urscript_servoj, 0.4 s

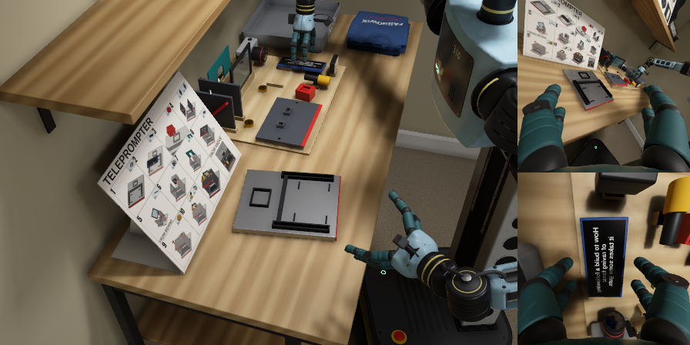R joints 73 88 -98 69 110 -67 -95, 372 -598 63, 6 17 -98, 34 92 18, 82, tips 19 -49 131, 19 49 131, -19 49 131, -19 -49 131. L joints 107 133 -130 125 -31 59 -157, 312 292 214, 48 -85 -20, -68 -51 53, 112, tips 19 66 131, 19 -66 131, -19 -66 131, -19 66 131. Torso joints 704. Base. Camera 521 958 1024, 1 -72 -69, -100 3 -5
servoj([1.2674, 1.5329, -1.7042, 1.1964, 1.9284, -1.1716, -1.6607]) # right
rq_move(68) # right
set_thumb([0.019, -0.049, 0.131]) # right
set_index([0.019, 0.049, 0.131]) # right
set_middle([-0.019, 0.049, 0.131]) # right
set_ring([-0.019, -0.049, 0.131]) # right
servoj([1.8732, 2.3181, -2.2603, 2.1834, -0.5364, 1.0331, -2.7373]) # left
rq_move(0) # left
set_thumb([0.019, 0.066, 0.131]) # left
set_index([0.019, -0.066, 0.131]) # left
set_middle([-0.019, -0.066, 0.131]) # left
set_ring([-0.019, 0.066, 0.131]) # left
set_torso([0.704])
set_base([0.000, 0.000, 0.0000])

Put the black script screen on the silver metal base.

servoj([1.2009, 1.4774, -1.7348, 1.1524, 1.9790, -1.0851, -1.6855]) # right
set_thumb([0.019, -0.050, 0.131]) # right
set_base([0.000, 0.000, 0.0002])
